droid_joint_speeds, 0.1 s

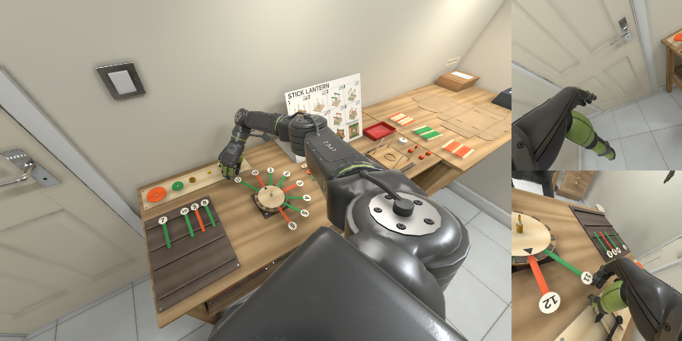R joints 71 39 -89 40 128 -86 -115, 515 -315 27, -1 5 -100, -30 95 5, 17, tips 15 30 124, 24 62 125, 6 63 125, -10 40 66, -22 39 59. L joints -24 73 69 114 86 -100 8, 325 494 344, 0 0 -100, -100 0 0, 96, tips 15 12 123, 21 -106 124, 4 -106 125, -13 -107 122, -28 -104 102. Torso joints 445. Base. Head -41 48. Camera 83 -50 607, 50 -44 -74, -66 -75 0

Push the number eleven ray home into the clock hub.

[-0.01, 0.06, 0.01, 0.10, -0.01, 0.03, 0.02, 0.82, 0.000, 0.000, 0.000, 0.000, 0.000, 0.000, 0.000, 0.000, 0.000, 0.000, 0.000, 0.000, 0.000, 0.000, 0.000, 0.00, 0.00, 0.00, 0.00, 0.00, 0.00, 0.00, 0.00, 0.000, 0.000, 0.000, 0.000, 0.000, 0.000, 0.000, 0.000, 0.000, 0.000, 0.000, 0.000, 0.000, 0.000, 0.000, 0.000, 0.000, 0.000, 0.00, 0.00, 0.00]
